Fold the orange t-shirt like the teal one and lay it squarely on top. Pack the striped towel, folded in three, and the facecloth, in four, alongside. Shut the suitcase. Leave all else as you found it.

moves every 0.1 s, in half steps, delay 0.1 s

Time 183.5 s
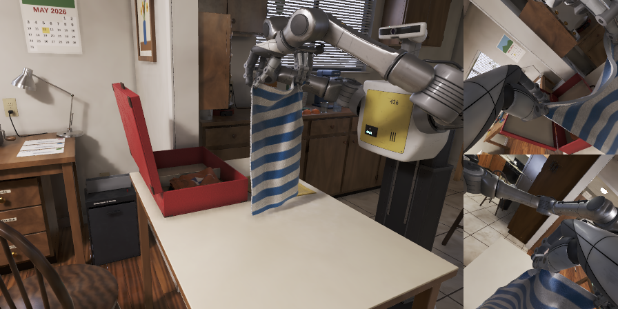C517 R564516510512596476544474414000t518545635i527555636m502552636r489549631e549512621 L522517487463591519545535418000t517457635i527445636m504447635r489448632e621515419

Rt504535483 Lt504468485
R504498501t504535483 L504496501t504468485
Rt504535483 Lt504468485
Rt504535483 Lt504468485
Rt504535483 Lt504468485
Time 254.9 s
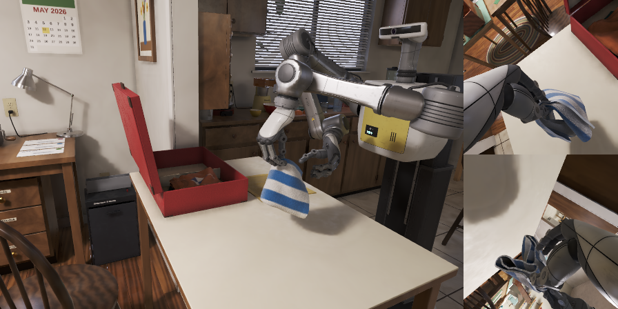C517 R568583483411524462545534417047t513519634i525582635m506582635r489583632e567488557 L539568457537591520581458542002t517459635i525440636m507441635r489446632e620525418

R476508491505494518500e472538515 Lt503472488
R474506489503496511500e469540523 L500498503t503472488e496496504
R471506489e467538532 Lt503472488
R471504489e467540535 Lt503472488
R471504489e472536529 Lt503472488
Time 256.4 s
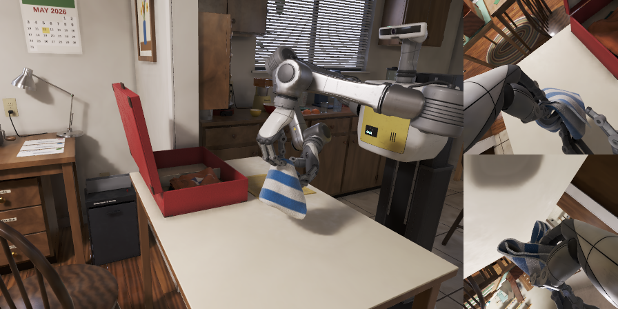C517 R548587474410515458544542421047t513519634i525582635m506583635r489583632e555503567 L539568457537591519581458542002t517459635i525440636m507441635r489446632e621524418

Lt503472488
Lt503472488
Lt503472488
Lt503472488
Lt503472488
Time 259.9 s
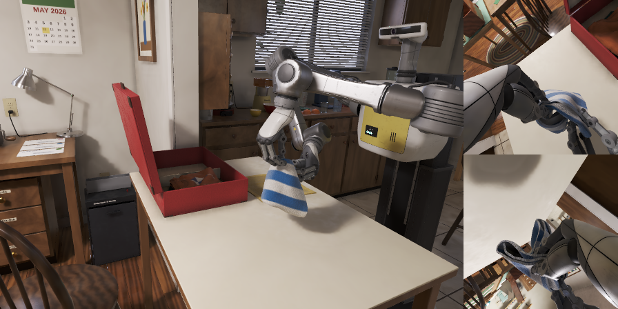C517 R548587474410515458544542421005t516535636i526556636m507557637r489552631e555503567 L539568457537591520581458542002t517459635i525440636m507441635r489447632e621524418

Rt504535485i494481491m499488494 Lt503472488
Rt504535485 Lt503472488
Rt504535485 Lt503472488
Rt504534486 Lt503472488
Rt504534486 Lt503472488
Rt504534486 Lt503472488
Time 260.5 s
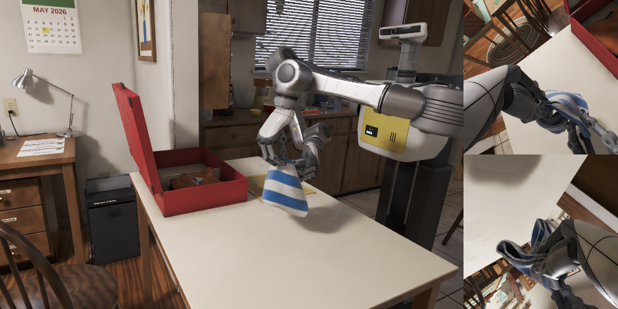C517 R548587474410515458544542421003t516537635i527555636m506557637r489552632e555503567 L539568457537591520581458542002t517459635i525440636m507441635r489447632e621524418

Rt504534486 Lt503472488
Rt504534486 Lt503472488
Rt504534486 Lt503472488
Rt504534486 Lt503472488
Rt504534486 Lt503472488
Rt504534486 Lt503472488
Rt504534486 Lt503472488
Rt504534486 Lt503472488
Rt504534486 Lt503472488
Rt504534486 Lt503472488
Rt504534486 Lt503472488
Rt504534486 Lt503472488
Rt504534486 Lt503472488
Rt504534486 Lt503472488
Rt504534486 Lt503472488
Rt504534486 Lt503472488
R506496503499500499500t504534486 L504498501500504500500t503472488
R510496501498500496500t504534486 L507498501500508503500t503472488
R514494500498502493500t504534486 L509498503500512503500t503472488
R516492498500502492500t504534486 L510498501500516503500t503472488
R516492498500502492500t504534486 L511498503501518501500t503472488
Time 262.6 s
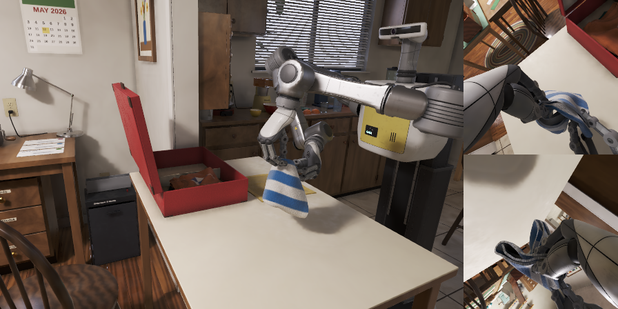C517 R550586474411518459545540420003t516537635i527555636m506557637r489552632e555503567 L540568457537591517584459536002t517459635i525440636m507441635r489447632e622525417

R516492498500502492500t504534486 L511498503503518503500t503472488
R518492498500502492500t504534486 L510500501502520504500t503472488
R518492498498502490500t504534486i493481492 L511500500502522504500t503472488
R518492498498502490500t504534486 L513498501502522504500t503472488
R518492498497502489500t504534486 L513498501502524504500t503472488
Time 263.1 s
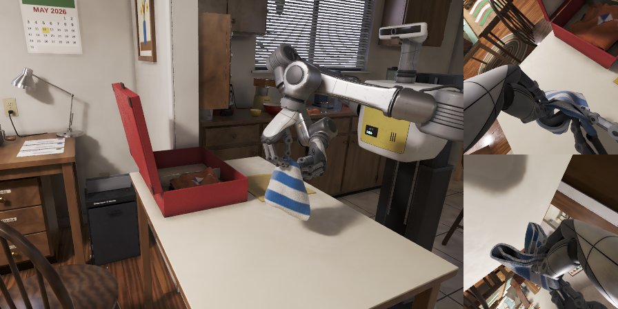C517 R555585473412525461546536419003t516537636i527555636m506557637r489552632e556501567 L543568457537592511590461519002t517459635i524439636m507441635r489447632e625526414

R521492498498502487500t504535486m499488494e503496497 L513500504502526504500t503472488
R521492498498502487500t504535486 L513502504502526504500t503472488
R520490497498502487500t504535486 L513500501502526504500t503472488
R518490498498502487500t504535485 L513500501502528504500t503472488
R520490499498504487500t504535485 L511500503502528504500t503472488
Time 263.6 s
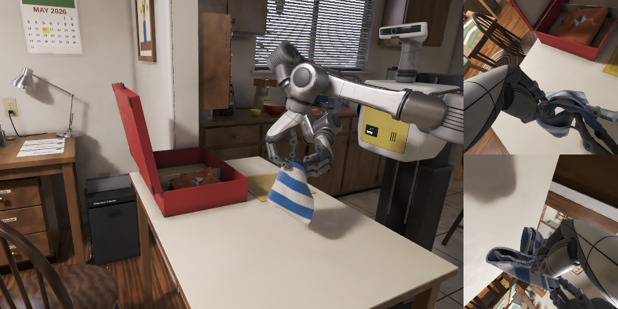C517 R560583472414535462549529418003t516536636i526555636m505557637r489552632e556499567 L546569456535594504594465496002t517458635i524439636m507441635r489447632e629528411

R521490498497504486500t504535485 L511502503502528507500t503472488
R520490497497502486500t504535485 L511502503502530507500t503472488
R518490498497502486500t504535485 L511502503502530504500t503473488
R518492498497504486500t504535485 L510500504502530504500t503473488
R518492498500504486500t504535485 L509500503502530504500t503473488
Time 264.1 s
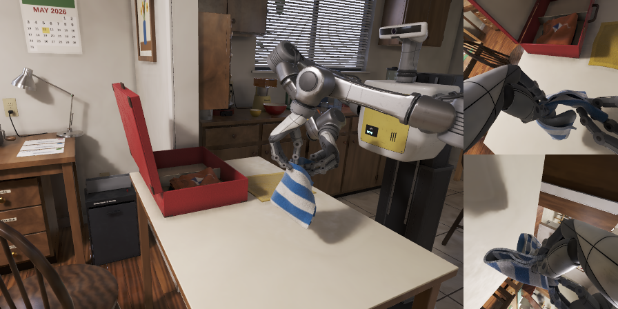C517 R565582471418545464549521416003t516537636i526555636m505557637r489552632e556498568 L548570456530595496591470470002t517458635i524439636m507441635r489447632e632530409

R518492498500502486500t504535485 L510502501502530504500t503473488
R516490498497502486500t504535485 L509502503503530506500t503473488
R514492500497504486500t504535486 L506502503503528506500t503473488e506504497
R514494500498504487500t504535486e500498503 L506502503502528504500t503473488
R514492500498502487500t504535486e500498503 L506502503502528504500t503473488
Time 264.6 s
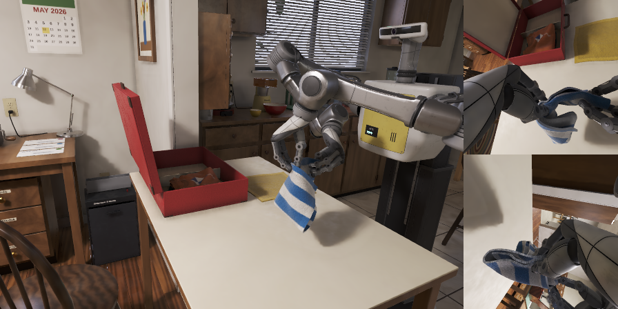C517 R569581470424555466549514414003t516537636i526555636m505557637r489552632e556498569 L549571455524597491581475446002t517458635i524439636m507441635r489447632e634532407

R513492498498502487500t504535486 L504502501502526504500t503473488
R510494501498502487500t504535486 L503504503502526504500t503473488
R510494501498504487500t504535485i494481491 L503502503500526506500t503473488
R510494501497502489500t504535485 L502502504502524504500t503473488
R508494500497502489500t504535485i494480491m500487494 L503502503500522503500t503473488
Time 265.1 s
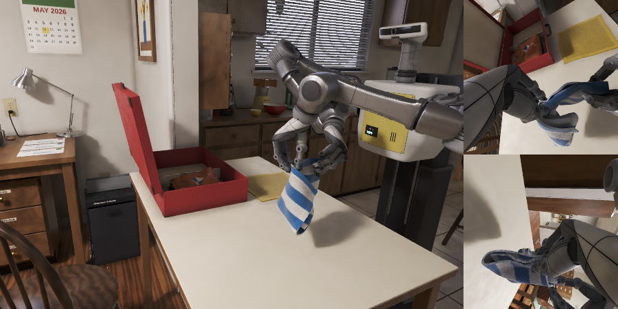C517 R572580469430563467548508413003t516537636i526556636m505557637r489552632e556497570 L550572455516598487566479428002t517458635i524439636m507441635r489447632e635534407

R504496501498502490500t504534486 L502502504500522503500t503473488
R504496501498502490500t504534486 L502502504502520504500t503473488
R506496503498502490500t504534486 L499502504502518504500t503473488
R504496501498502493500t504534486 L499502504500518503500t503473488
R503496503500502494500t504534486 L499502504500516503500t503473488
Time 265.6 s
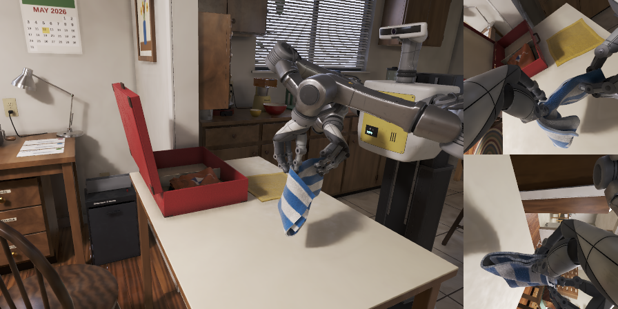C517 R573579468435569467547502412003t516537636i526556636m506557637r489552632e555498572 L549574456510598485552482417002t517457634i524439636m507441635r489447632e634536407

R503498503500502494500t504534486 L500502503500514503500t503473488
R503498503498500496500t504534486 Lt503473488
Rt504534486 L500500503500504500500t503473488
Rt504534486 L500498503t503473488
Rt504534486 Lt503473488
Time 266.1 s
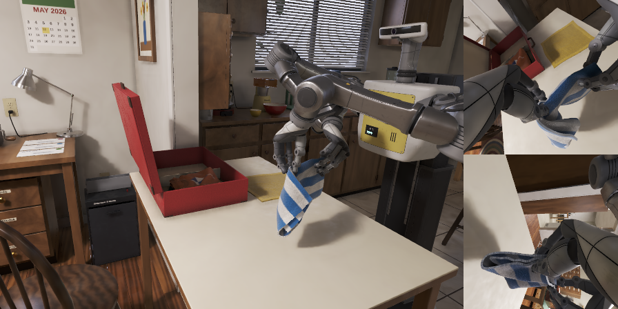C517 R574579468437571467547500411003t516537636i526556636m506557637r489552632e554499573 L549575456508599485545483413002t517457634i524439636m507441635r489447632e633537408

Rt504534485 Lt503473488
Rt504534485 Lt503473488
Rt504534486 Lt503473488
Rt504534486 Lt503473488
Rt504534486 Lt503473488
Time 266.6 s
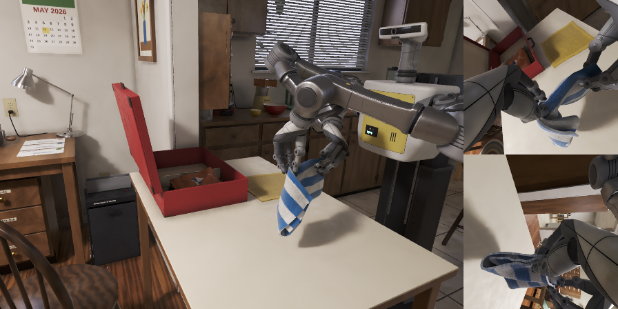C517 R574579468437571467547500411003t516537636i526556636m506557637r489552632e554499573 L549574456508599485545483413002t517457634i524439636m507441635r489447632e633537408

Rt504534486 Lt503473488
Rt504534486 Lt503473488
Rt504534486 Lt503473488
Rt504534486 Lt503473488
Rt504534486 Lt503473488
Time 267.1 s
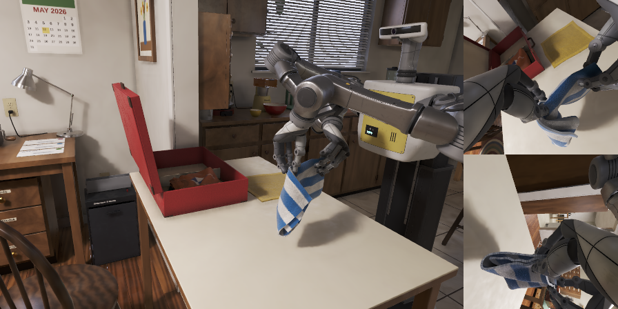C517 R574579468437571467547500411003t516537636i526556636m506557637r489552632e554499573 L549574456508599485545483413002t517457634i524439636m507441635r489447632e633537408

Rt504534486 Lt503473488
Rt504534486 Lt503473488
Rt504534486 Lt503473488
Rt504534486 Lt503473488
Rt504534486 Lt503473488
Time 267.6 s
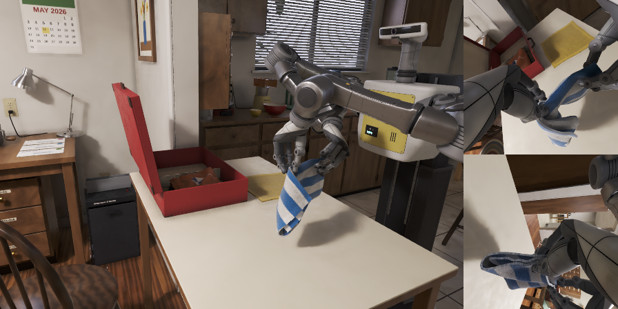C517 R574579468437571467547500411003t516537636i526556636m506557637r489552632e554499573 L549574456508599485545483413002t517457634i524439636m507441635r489447632e633537408

Rt504534486 Lt503473488
Rt504534486 Lt503473488
Rt504534486 Lt503473488
Rt504534486 Lt503473488
Rt504534486 Lt503473488
Rt504534486 Lt503473488
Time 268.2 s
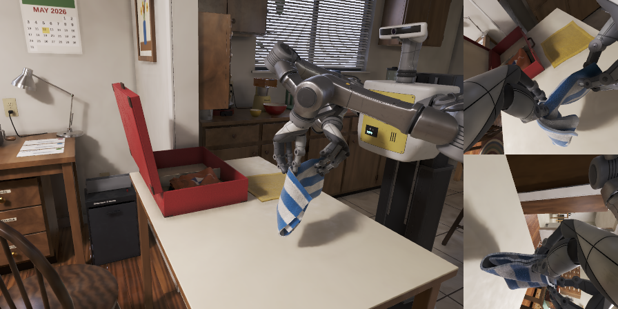C517 R574579468437571467547500411003t516537636i526556636m506557637r489552632e554499573 L549574456508599485545483413002t517457634i524439636m507441635r489447632e633537408

Rt504534486 Lt503473488
Rt504534486 Lt503473488
Rt504534486 Lt503473488
Rt504534486 Lt503473488
Rt504534486 Lt503473488
R499494501501500499500t504534486 L500496503t503473488
R494488500503502494500t504534486 L496496502501502499500t503473488
R490482499504502493500t504534486 L494494500506504497500t503473488
